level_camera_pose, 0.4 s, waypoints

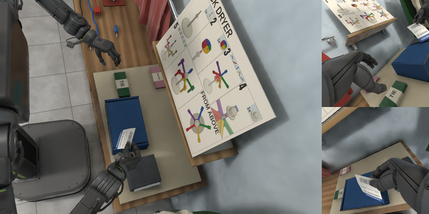R 49 852 236, -14 46 88, 91 42 -7, 0, tips 13 34 104, 20 44 105, 5 43 104, -9 35 47, -18 35 43. L -46 893 593, 42 82 -39, -81 53 25, 54, tips 13 -6 104, 20 -73 105, 5 -73 105, -8 -34 55, -18 -33 50. Base. Camera 1056, 17 90 41, 98 -18 0
R512713309486546588591542493000t500500500i500500500m500500500r500500500l500500500 L488723398542582461419553525054t500500500i500500500m500500500r500500500l500500500 B500500500

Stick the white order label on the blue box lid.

R509713330458553574587547515000t501510496i499495498m500496498l501499501 Li500501500
